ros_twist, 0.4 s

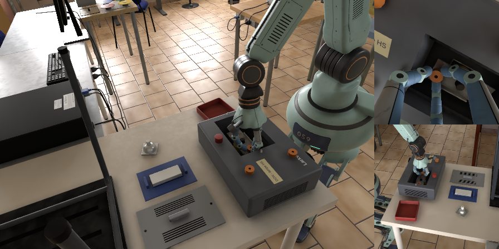R 343 -59 75, 9 19 -98, -40 -90 -20, 19, tips 0 -18 147, 15 8 146, -15 8 147. Base. Camera 825 254 664, -46 -60 -65, -74 67 -9

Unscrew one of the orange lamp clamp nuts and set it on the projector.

twist: {linear: {x: 0.004, y: 0.001, z: 0.000}, angular: {x: 0.00, y: 0.01, z: 2.09}}
gripper: {position: 0.004}
thumb: {thumb_x: 0.000, thumb_y: 0.000, thumb_z: 0.000}
index: {index_x: 0.000, index_y: 0.000, index_z: 0.000}
middle: {middle_x: 0.000, middle_y: 0.000, middle_z: 0.000}
cmd_vel: {linear: {x: 0.000, y: 0.000}, angular: {z: 0.000}}
